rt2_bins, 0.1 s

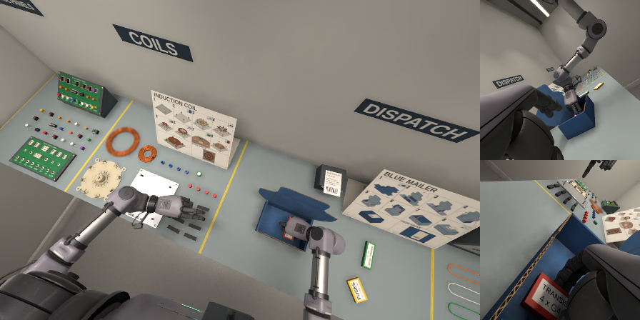R 286 -201 879, 9 -1 -100, 10 99 0, 43, tips 15 13 124, 23 71 126, 5 71 125, -12 43 56, -28 40 51. L 219 221 1023, 9 -55 -83, -15 82 -56, 96, tips 15 12 123, 26 -105 124, 5 -106 125, -11 -40 66, -27 -37 60. Base. Camera 214 16 1788, 35 10 -93, 28 -96 0

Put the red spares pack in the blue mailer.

0 128 128 128 128 128 128 138 128 126 128 128 129 128 128 129 128 128 128 128 128 128 128 128 128 128 128 128 128 0 128 128 128 128 128 128 128 128 128 128 128 128 128 128 128 128 128 128
